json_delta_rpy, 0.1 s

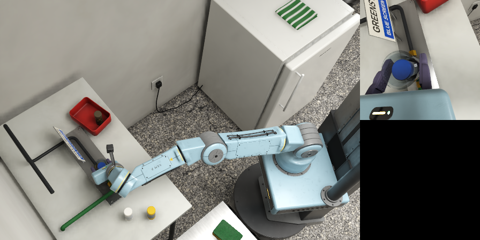R 831 -6 107, 33 -70 -63, -90 -43 0, 53. Base. Camera 707 643 1583, -10 -48 -87, -99 13 5

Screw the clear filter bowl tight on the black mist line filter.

{"arm": {"grip": 0.61}}
